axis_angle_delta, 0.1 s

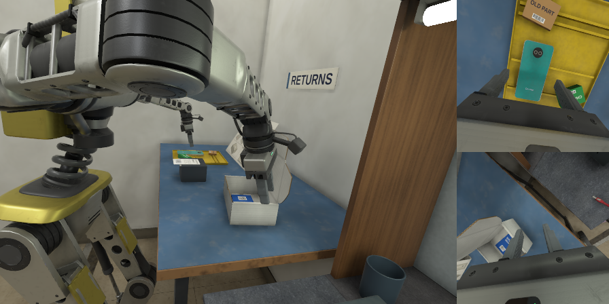R 486 -86 951, 29 17 -94, -35 -90 -27, 40. L 192 753 860, 20 7 -98, 23 -97 -2, 93. Base. Camera 359 -588 1174, 5 97 -25, 99 -2 10

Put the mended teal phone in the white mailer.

right position: 0.0 0.0 0.0
left position: 0.1 -0.1 -1.7; rotation: -0.34 0.94 -0.08 0.3
base: 0.0 0.0 0.0
